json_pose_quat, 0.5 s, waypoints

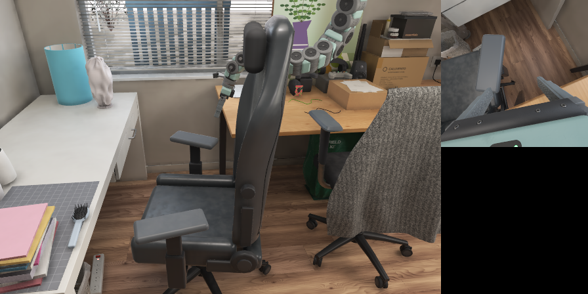R 696 73 829, 33 8 -94, 17 -99 -3, 110. Base. Camera 311 1578 1449, 21 -85 -47, -97 -24 1
{"arm": {"position": [0.696, 0.073, 0.829], "rotation": [0.028, -0.982, -0.079, -0.171], "gripper": 0.110}, "base": [0.000, 0.000, 0.000]}

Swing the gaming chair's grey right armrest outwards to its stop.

{"done": true}
